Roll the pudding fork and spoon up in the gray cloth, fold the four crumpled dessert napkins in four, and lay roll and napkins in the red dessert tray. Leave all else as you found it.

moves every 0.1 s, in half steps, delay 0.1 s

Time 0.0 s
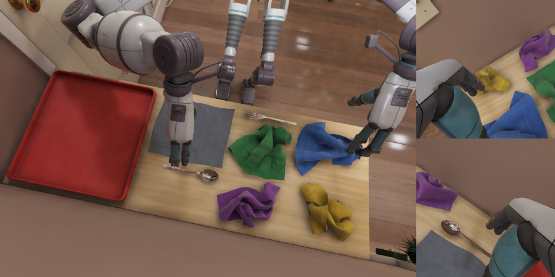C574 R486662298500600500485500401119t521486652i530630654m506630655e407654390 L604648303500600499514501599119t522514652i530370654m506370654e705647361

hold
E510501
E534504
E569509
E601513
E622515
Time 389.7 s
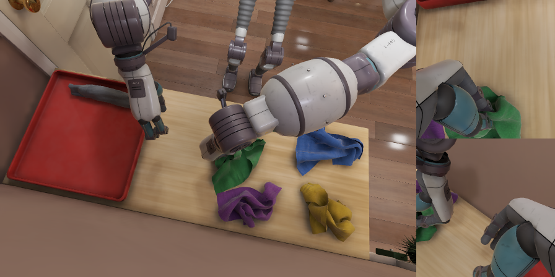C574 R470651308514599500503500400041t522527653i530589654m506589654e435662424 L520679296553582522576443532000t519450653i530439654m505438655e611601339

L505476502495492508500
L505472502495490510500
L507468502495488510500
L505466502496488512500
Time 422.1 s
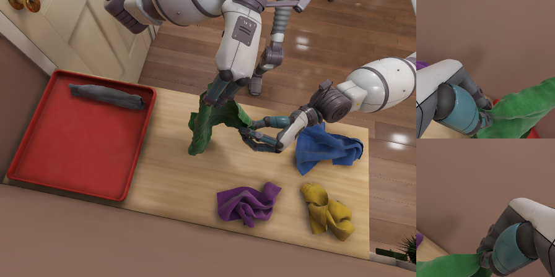C574 R505610303468591473483467407000t520550653i530562655m505559653e446636389 L530656302404523518519501598000t519448653i530437655m506438653e688645369

R482506502501498496500 L497478497494498483500
R480506503502500495500 L497476497493500481500
R478506504502500493500 L499474496493500481500e501446474
R477506502502498493500e482504520 L497472497492500479500e499446475
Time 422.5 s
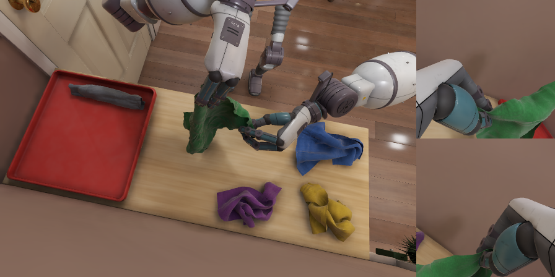C574 R501611304472592474483468407000t520550653i530562655m505559653e444637393 L530652301408535516518503598000t519448653i530437655m506438653e688639366

R477508502502498493500 L495472498490498478500e495446476
R474506503502498495500 L495466498490498478500e493444475
R474508503502498493500 L495468498492498477500
R474510503502498493500 L495468498491500476500
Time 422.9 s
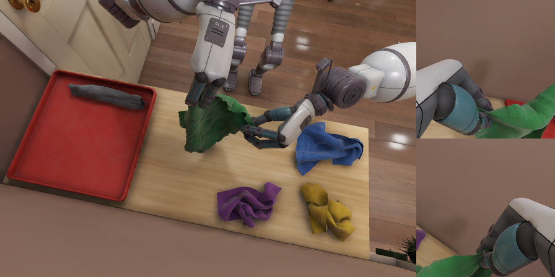C574 R497613304477594474483470406000t520550653i530562655m505559653e440638397 L529647300413548512518507598000t519448653i530437655m506438653e688628361

R474508503502498493500 L495466498488500474500
R474508503502498493500 L494466496488500474500
R474508503502498493500 L494468496491498476500
R474510503502498493500 L494466496491498476500
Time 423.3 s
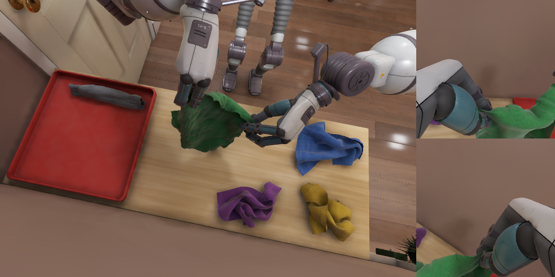C574 R492614305482595475482472406000t520550653i530562655m505559653e437640401 L529641299423563508519511598000t519448653i530437655m506438653e685617357

R471508502502500493500 L495468498490498474500
R471508502502500493500 L493466498490498474500e477436479
R473508501502498493500 L493466498491500476500
R474508503502498493500 L492466496489500476500
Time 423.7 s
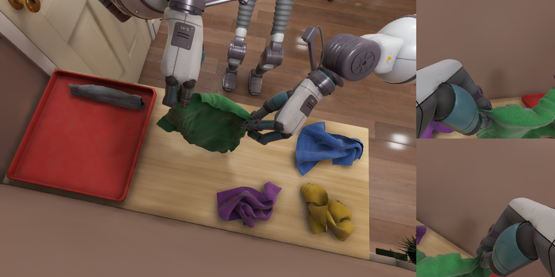C574 R486616305487596476482474405000t520550653i530562655m505559653e434642406 L528635298434575502519514597000t519448653i530437655m506438653e681607352

R474510503502498493500 L495472498489498476500
R475508503502498493500 L495470498489498476500
R475508503502498493500 L493472498492498477500
R477506502502498493500 L494472496492498477500
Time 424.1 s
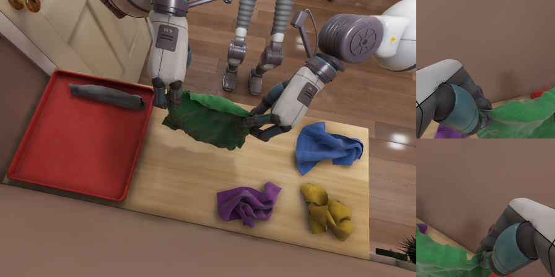C574 R481618306492597477482476404000t520550653i530562655m505559653e431643411 L527629298447585496520517596000t519448653i530437655m506438653e675597349

R477508502502498493500 L493476498492500479500
R480506503 L495476498493500481500e476454492
R482506502501500496500 L495478498494498483500
R484506502501500496500 L495478498494498483500
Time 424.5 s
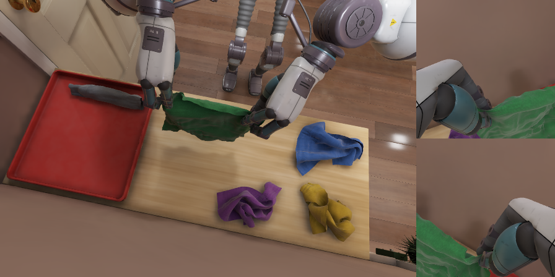C574 R477619307496598478482478404000t520550653i530562655m505559653e429644415 L526624297459591491522519596000t519448653i530437655m506438653e670588347

R484506502502498495500 L497484499494500485500
R485504501501498496500 L497486499495500487500
R490504502 L497486499494500489500
hold
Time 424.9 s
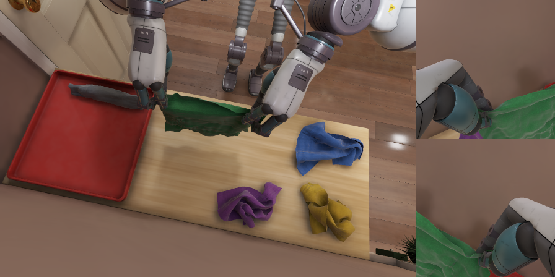C574 R474621307500598479483479404000t520550653i530562655m505559653e428645418 L526621296469594487524521595000t518448653i530438655m506438653e664581345

R498500501
hold
L501500497
hold
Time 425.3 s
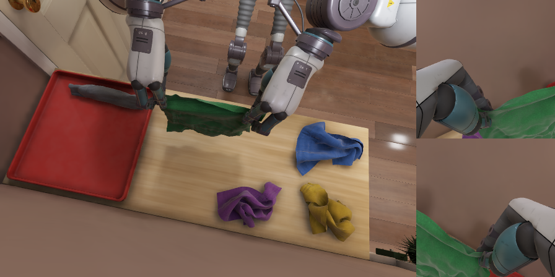C574 R474621307500598479483479404000t520550653i530562655m505559653e428645418 L526620296469594487524521595000t518448653i530438655m506438653e664580345

hold
hold
hold
hold
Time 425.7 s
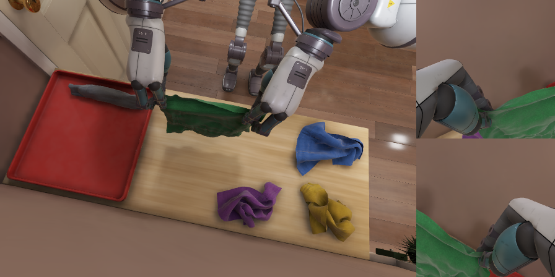C574 R474621307500598479483479404000t520550653i530562655m505559653e428645418 L526620296469594487524521595000t518448653i530438655m506438654e664581345

hold
hold
hold
hold
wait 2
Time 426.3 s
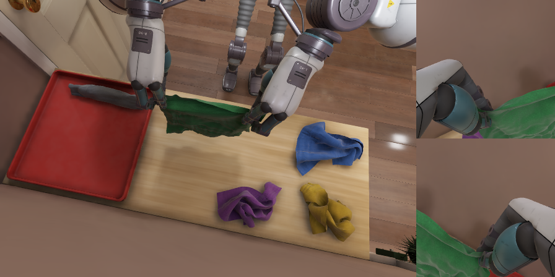C574 R474621307500598479483479404000t520550653i530562655m505559653e428645418 L526620296469594487524521595000t518448653i530437655m506438654e664581345

hold
hold
hold
hold
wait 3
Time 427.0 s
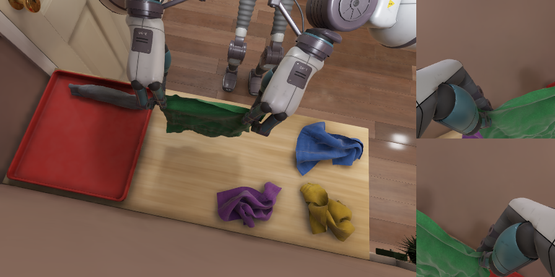C574 R474621307500598479483479404000t520550653i530562655m505559653e428645418 L526621296469594487524521595000t518448653i530437655m506438654e664581345

hold
hold
hold
hold
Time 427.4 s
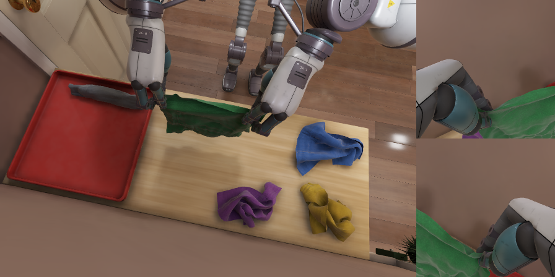C574 R474621307500598479483479404000t520550653i530562655m505559653e428645418 L526620296469594487524521595000t518448653i530437655m506438654e664581345

hold
hold
hold
hold
hold
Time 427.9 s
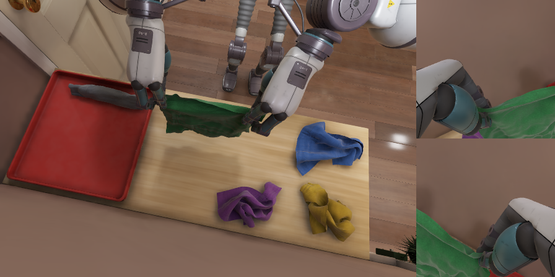C574 R474621307500598479483479404000t520550653i530562655m505559653e428645418 L526620296469594487524521595000t518448653i530437655m506438654e664581345

hold
hold
hold
hold
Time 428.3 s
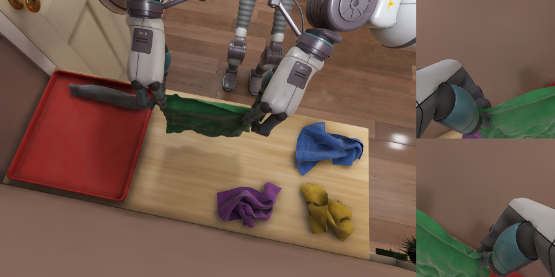C574 R474621307500598479483479404000t520550653i530562655m505559653e428645418 L526620296469594487524521595000t518448653i530437655m506437654e664581345

hold
hold
hold
R498502490502500499500 L498502490
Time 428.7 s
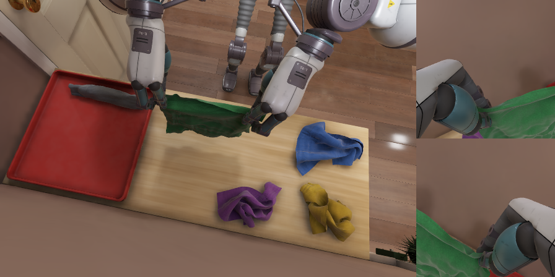C574 R474621307500598479483479404000t520550653i530562655m505559653e428645418 L526620296469594487524521595000t518448653i530437655m506437654e664581345

R497506480 L497504480
R495508468 L495508468e488502496
R494510462e507496485 L493510464502500499500e486500497
R494508460 L494510460e488502496
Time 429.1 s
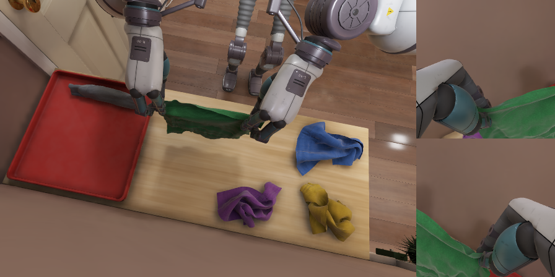C574 R473622303500598480482480404000t520550653i530562655m505559653e429645416 L525622292469594487524521595000t518448653i530437655m506437654e663581345

R493508458 L493508458e485506495
R494512455 L492510456e483510494
R494512453 L492512454e483510494
R494508455 L492510454e481504494
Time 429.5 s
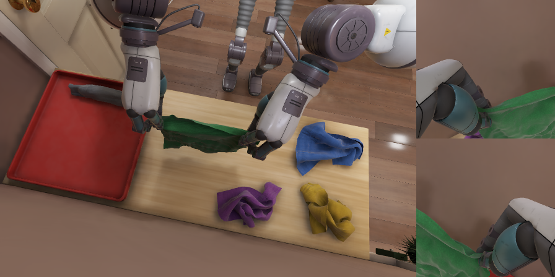C574 R472624294500598480483480403000t520550653i530562655m505559653e431645412 L524623283470595488524520595000t518448653i530437655m506437654e659582344

R494512460 L494514460
R496512465 L494510466
R496514472 L496514472500498500500
R497514480 L496512478
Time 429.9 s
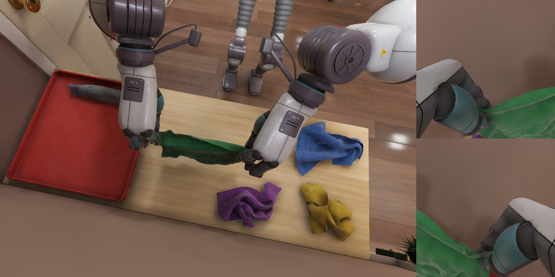C574 R471626286500598480483480404000t520550653i530562655m505559653e434644407 L523626275470595488524520595000t518448653i530437655m506437654e656583342

R497514486 L497514486
R500514494 L500514494
R502516499 L502516499
R501520504497500499500 L503518503498500501500
